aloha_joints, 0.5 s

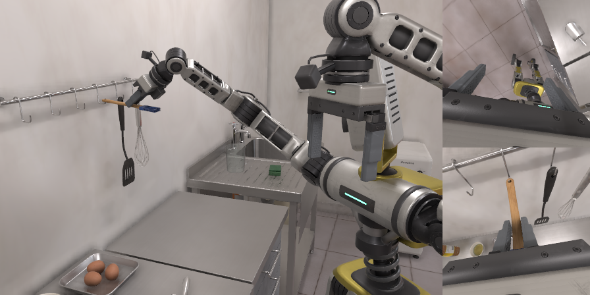R joints 139 48 -108 53 68 -86 -142, 545 -545 534, 56 -55 -62, -70 -71 0, 20. L joints 166 19 -144 61 -26 115 -159, 376 222 540, 0 0 -100, 0 -100 0, 110. Torso joints 484. Camera 760 646 719, -39 -88 -28, -91 40 -1
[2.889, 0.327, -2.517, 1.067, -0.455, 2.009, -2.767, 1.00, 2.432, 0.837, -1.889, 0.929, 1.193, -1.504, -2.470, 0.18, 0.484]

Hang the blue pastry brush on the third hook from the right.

[2.890, 0.328, -2.517, 1.069, -0.455, 2.008, -2.767, 1.00, 2.410, 1.110, -1.971, 1.451, 0.826, -1.312, -2.132, 0.01, 0.484]
